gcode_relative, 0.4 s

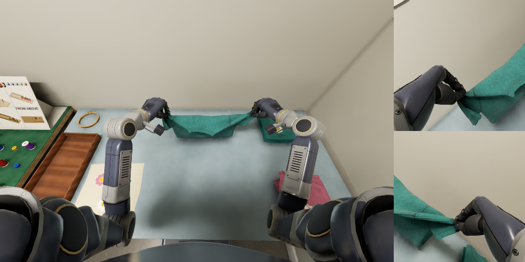R 541 -250 246, 41 23 -88, 85 26 47, 0, tips 12 43 124, 21 46 124, 3 54 127, -12 47 122, -27 48 109. L 529 129 259, 41 -24 -88, -84 27 -46, 0, tips 11 -43 124, 21 -45 124, 4 -55 127, -13 -47 121, -28 -49 109. Base. Head 0 55. Camera 105 0 734, 57 0 -82, 0 -100 0

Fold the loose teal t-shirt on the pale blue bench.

T1 G91 G1 X-47.0 Y0.8 Z-39.7 A-1.1 B3.4 C2.0 S0.0
T1 M100 (thumb) 0.0 -0.1 0.0
T2 G91 G1 X-48.9 Y-0.2 Z-41.0 A1.1 B3.7 C-1.6 S0.2
